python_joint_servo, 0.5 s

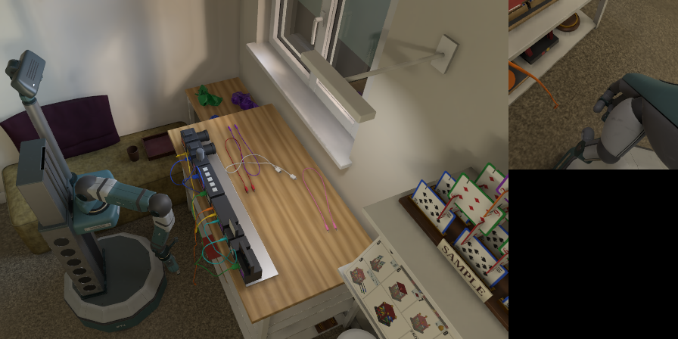R joints 33 80 116 -30 50, 350 -149 406, 10 49 -87, 20 -86 -46, 17, tips 17 24 106, 17 69 108, 7 44 74. Torso joints 481. Base. Camera 392 -1234 2351, 21 63 -75, 96 -28 4
arm.servo_j([0.583, 1.392, 2.031, -0.524, 0.869])
arm.gripper.move(0.017)
arm.move_thumb(0.017, 0.024, 0.106)
arm.move_index(0.017, 0.069, 0.108)
arm.move_middle(0.007, 0.044, 0.074)
torso.move(0.481)
base.move(0.000, 0.000, 0.000)

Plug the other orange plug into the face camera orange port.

arm.servo_j([0.583, 1.384, 2.038, -0.524, 0.869])
arm.move_thumb(0.017, 0.025, 0.106)
torso.move(0.440)
